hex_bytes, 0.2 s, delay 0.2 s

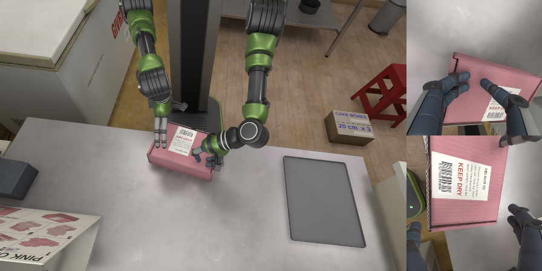R -82 730 448, 4 92 -38, -9 -38 -92, 126, tips 0 -97 131, 12 68 147, -12 68 147. L 64 750 351, -24 97 0, -97 -24 9, 18, tips 0 19 145, 12 -15 146, -12 -15 146. Base. Camera 1624, 7 85 52, 100 -8 0

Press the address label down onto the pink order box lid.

86A7C57F982D7D97FC00080081E81080080D7FE800800800800800800800800800CD98008008008007FC80D8007F2801800800800
